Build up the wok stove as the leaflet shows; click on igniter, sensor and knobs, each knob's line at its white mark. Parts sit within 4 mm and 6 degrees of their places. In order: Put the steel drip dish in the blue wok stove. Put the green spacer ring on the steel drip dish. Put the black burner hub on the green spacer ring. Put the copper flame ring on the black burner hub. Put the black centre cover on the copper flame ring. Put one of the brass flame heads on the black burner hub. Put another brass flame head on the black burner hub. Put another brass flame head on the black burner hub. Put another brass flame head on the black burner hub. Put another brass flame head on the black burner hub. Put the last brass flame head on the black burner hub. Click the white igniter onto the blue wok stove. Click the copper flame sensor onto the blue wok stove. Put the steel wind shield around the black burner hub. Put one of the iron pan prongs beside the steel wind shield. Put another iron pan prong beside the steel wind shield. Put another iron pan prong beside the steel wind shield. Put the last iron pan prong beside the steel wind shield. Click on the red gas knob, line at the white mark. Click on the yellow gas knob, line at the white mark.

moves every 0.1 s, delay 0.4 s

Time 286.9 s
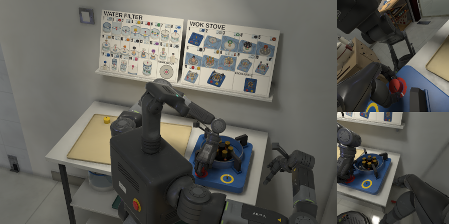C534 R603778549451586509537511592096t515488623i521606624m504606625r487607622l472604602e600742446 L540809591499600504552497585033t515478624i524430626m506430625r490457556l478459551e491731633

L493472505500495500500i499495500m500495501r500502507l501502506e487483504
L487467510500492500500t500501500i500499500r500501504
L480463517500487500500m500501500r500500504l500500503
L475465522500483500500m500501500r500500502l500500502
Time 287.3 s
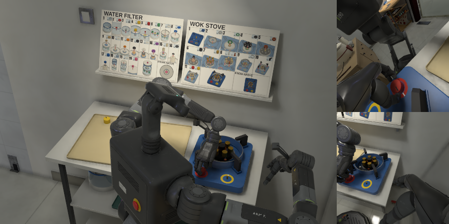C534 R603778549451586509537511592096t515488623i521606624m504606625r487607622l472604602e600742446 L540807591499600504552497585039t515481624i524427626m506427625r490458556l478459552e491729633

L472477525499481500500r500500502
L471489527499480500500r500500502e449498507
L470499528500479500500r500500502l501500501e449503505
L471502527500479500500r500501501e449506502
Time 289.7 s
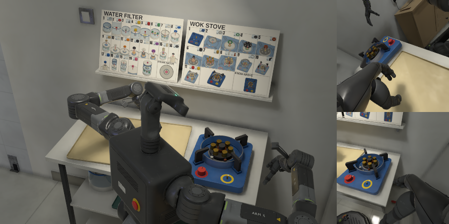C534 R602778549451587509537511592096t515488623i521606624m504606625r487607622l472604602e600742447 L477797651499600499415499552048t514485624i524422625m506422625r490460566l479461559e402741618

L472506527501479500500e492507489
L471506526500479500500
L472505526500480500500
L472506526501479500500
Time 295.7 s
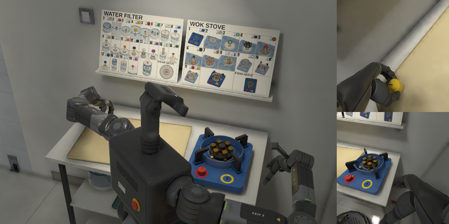C534 R602778549451587509537511592096t515488623i521606624m504606625r487607622l472604602e600742446 L416816708500600499448500415029t515475624i523431625m505432625r490459557l478458552e399744615

L547486463499506500500e490494487
L547486462499507500500e494493490
L546486462499507499500
L546486462499506499500
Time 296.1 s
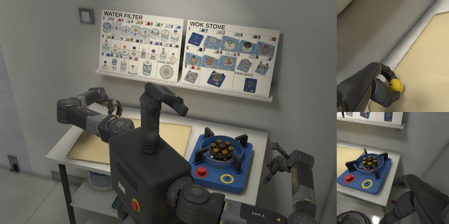C534 R602778549451586509537511592096t515488623i521606624m504606625r487607622l472604602e600742446 L430809696500600500442500418029t515476624i523432625m505432625r490458556l478458551e392740607

L546486462499506500500
L545487463500506500500e501497502
L546487463500507500500e502501504
L546487463499507499500e507503509
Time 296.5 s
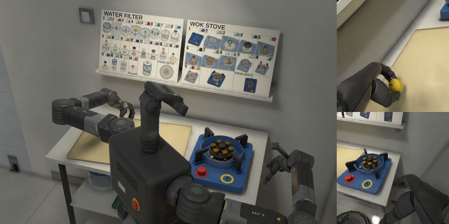C534 R602778549451586509537511592096t515488623i521606624m504606625r487607622l472604602e600742447 L449804681500600500435500424029t515476624i523432625m505432625r490458556l478458551e388737603

L546487463499506500500
L546488462499506500500
L547486462500506500500
L547488461500507500500
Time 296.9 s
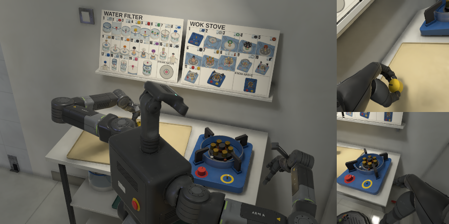C534 R602778549451587509537511592096t515488623i521606624m504606625r487607622l472604602e600742447 L467799666500600500429500429029t515476624i523432625m505432625r490458556l478458551e389735603

L547488461499507500500
L545489463499506500500
L546488463499506500500
L546489462500507500500
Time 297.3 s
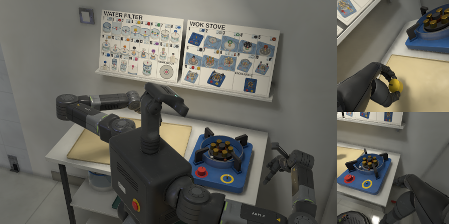C534 R602778549451587509537511592096t515488623i521606624m504606625r487607622l472604602e600742447 L485794652500600499424499436029t515476624i523432625m505432625r490458556l478458551e393735609

L547489461500507499500
L546489461500506499500t502466487r500499500
L546489462500506500500e557492530
L546490462500507500500e562488526
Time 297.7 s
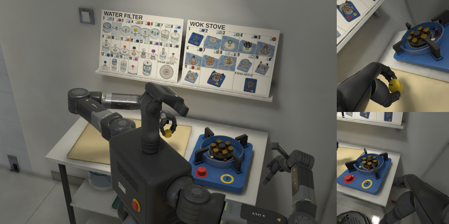C534 R602778549451587509537511592096t515488623i521606624m504606625r487607622l472604602e600742447 L503790637499600499418499442029t515476624i523432625m505432625r490458556l478458551e404734621

L546492462500507500500e565487521
L544496462500506500500e566494515
L545502461500506500500e569497510
L545509463500506500500
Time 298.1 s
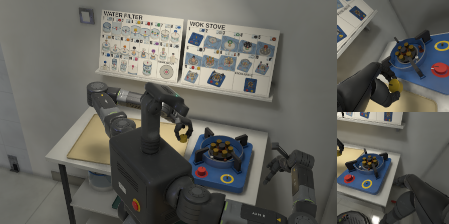C534 R602778549451587509537511592096t515488623i521606624m504606625r487607622l472604602e600742447 L521786621500600499413499450029t515476624i523432625m505432625r490457556l478458551e424733633

L544516463499506500500
L542520464499506499500
L538520467500506499500e554510491
L535519470500505499500e549509488
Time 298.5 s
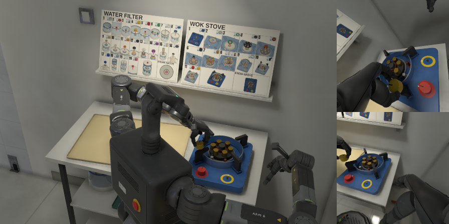C534 R603778549451586509537511592096t515488623i521606624m504606625r487607622l472604602e600742447 L539785606499600499409499458029t514475624i523432625m505432625r490457556l478458551e451729640

L531517474500504499500
L525517478500504499500
L517518485
L510518491
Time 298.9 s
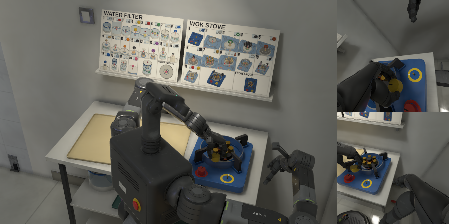C534 R603778549451586509537511592096t515488623i521606624m504606625r487607622l472604602e600742447 L557792592499600498406498466029t514475624i523432625m505432625r490457556l478458551e476733638

L504512496
L500504499500501500500
hold
hold
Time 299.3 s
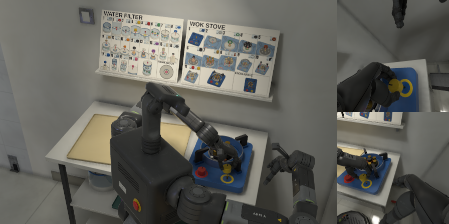C534 R603778549451586509537511592096t515488623i521606624m504606625r487607622l472604602e600742447 L568800583499600499404499471029t514475624i523432625m505432625r490457556l478458551e490737633

hold
hold
hold
L497499501
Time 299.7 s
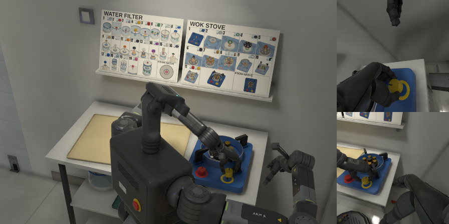C534 R603778549451586509537511592096t515488623i521606624m504606625r487607622l472604602e600742446 L569803582499600499404498472029t514475624i523432625m505432625r490457556l478458551e492739633

hold
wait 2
L499500500
L499501500499499500500
L499503500498498501500
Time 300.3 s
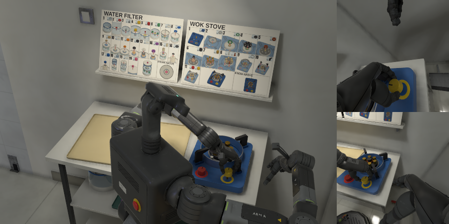C534 R603778549451586509537511592096t515488623i521606624m504606625r487607622l472604602e600742446 L568803582499600499404499471029t514475624i523432625m505432625r490457556l478458551e491739633

L499505500498497501500
L498506499
L498506500
L499505500
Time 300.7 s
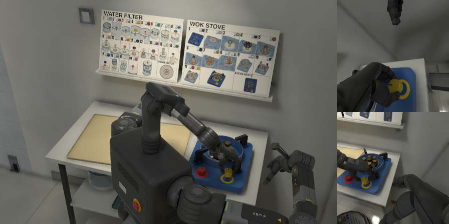C534 R603778549451586509537511592096t515488623i521606624m504606625r487607622l472604602e600742446 L568803582499600498404498471029t514475624i523432625m505432625r490457556l478458551e491740633

L499505500
L499505500
L499505500
L499505500
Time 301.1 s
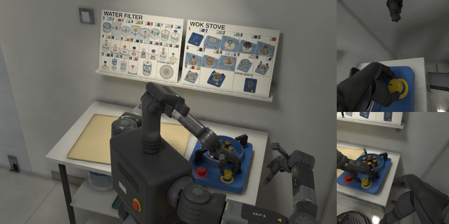C534 R603778549451586509537511592096t515488623i521606624m504606625r487607622l472604602e600742447 L568806582498600496405497469029t514475624i523432625m505432625r490457556l478458551e491741633

L499505500e502500499
L499505500
L499504500t504466487i498517495
hold
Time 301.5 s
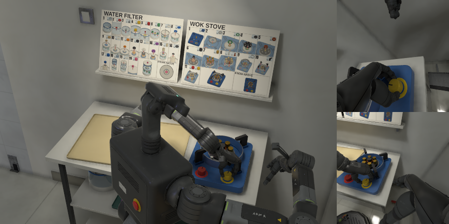C534 R603778549451586509537511592096t515488623i521606624m504606625r487607622l472604602e600742447 L568809582498600496405497469029t514475624i523432625m505432625r490457556l478458551e491743632

L499499500
hold
hold
hold
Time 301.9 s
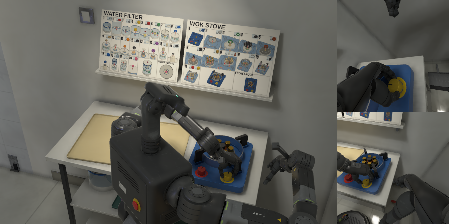C534 R603778549451586509537511592096t515488623i521606624m504606625r487607622l472604602e600742446 L568810582498600497405497469028t514476624i524432625m505433625r490457556l478458551e492743632

hold
hold
L498503500t504470490i498514496m500513495
L498507500
L498511500t504469489i498515496m500514495
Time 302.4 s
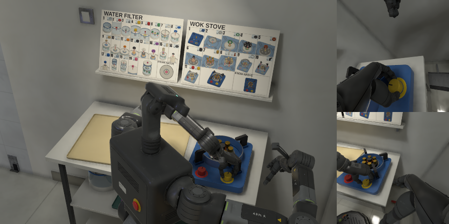C534 R603778549451586509537511592096t515488623i521606624m504606625r487607622l472604602e600742447 L568810582498600497405497469028t514476624i524432625m505433625r490457556l478458551e492743632

L498513500t505465487i498516495m500515494
L498513500t504466487m500516494
L498512500499500502500
L498508500
L498503500
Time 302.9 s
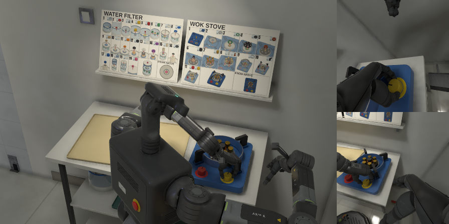C534 R603778549451586509537511592096t515488623i521606624m504606625r487607622l472604602e600742447 L568810582499600497405498469028t514476624i523433625m505433625r490457556l478458551e492743632

L498500500
L498497499
L498497499
Lt503468489i498514496m500515494
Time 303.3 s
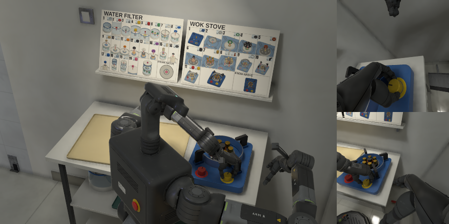C534 R602778549451586509537511592096t515488623i521606624m504606625r487607622l472604602e600742447 L568810582499600496405498469028t514476624i524433625m505433624r490457556l478458551e491744632

L499497499
Lt504465487i498516495m500517493
hold
hold
L499498499t501482495i499508498m500509497
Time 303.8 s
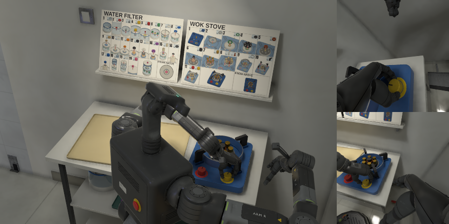C534 R603778549450586509537511592096t515488623i521606624m504606625r487607622l472604602e600742446 L568810582498600496405497469029t515476624i524433625m506433625r490457556l478458551e491743632

Lt499500500i499500500m500501500
Lt500501500i500499500m500499500
L499498500t500501500i500499500m500498500
L499497500t500501500i500498500m500498500
L499494500t500502500i500498500m500498500
L499487500t500506500i500493500m500494500r500502503l501502502
L498480500t501504500i500495500m500494500r500503504l500501503
L498470500i500497500m501496500r500502506l501502505e499481502
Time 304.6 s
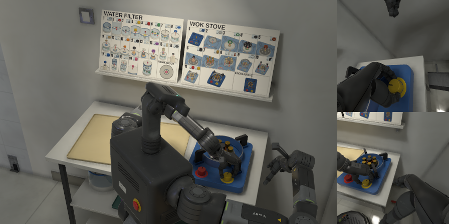C534 R603778549451586509537511592096t515488623i521606624m504606625r487607622l472604602e600742446 L568810582497600496405496469034t515479624i524430625m506430625r490457556l478458551e492743632

L498464499t500499500l500501504e499477502
L498457495t500499500e502474500
L496456489r500500502l500500502e504475498
L494460483r500500502
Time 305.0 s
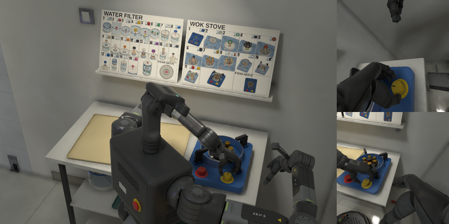C534 R603778549451586509537511592096t515488623i521606624m504606625r487607622l472604602e600742446 L568805582498600496405496469044t515483624i524424625m506425625r490459559l479459553e491741633

L493467481r500500502l500500502
L494482487r500500502
L497493495
Ll501501501
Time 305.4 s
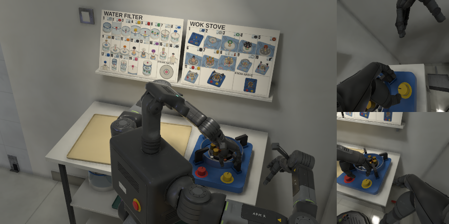C534 R603778549450586509537511592096t515488623i521606624m504606625r487607622l472604602e600742447 L568790580498600496405496469044t515482624i524424625m507424625r490460563l478460557e491732633

hold
hold
hold
hold
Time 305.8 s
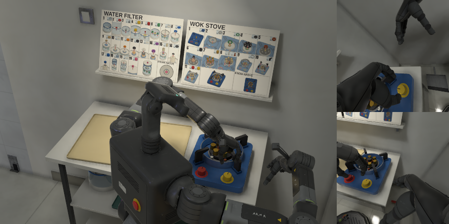C534 R603778549450586509537511592096t515488623i521606624m504606625r487607622l472604602e600742446 L566781575497600496405496469044t515482624i524424625m507424625r490460566l478460559e494727632

hold
hold
hold
hold
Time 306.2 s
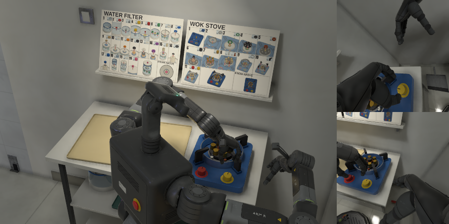C534 R603778549451586509537511592096t515488623i521606624m504606625r487607622l472604602e600742447 L566781575497600496405496469044t515482624i524424625m507424625r490460566l479461560e494727632

hold
hold
hold
hold
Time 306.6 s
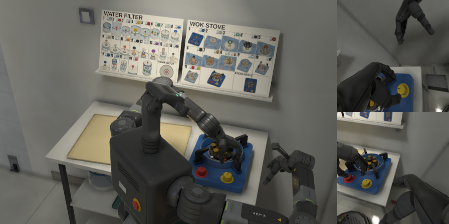C534 R603778549451586509537511592096t515488623i521606624m504606625r487607622l472604602e600742446 L566781575497600496405496469044t515482624i524424625m507424625r490460566l479461560e494727632

done
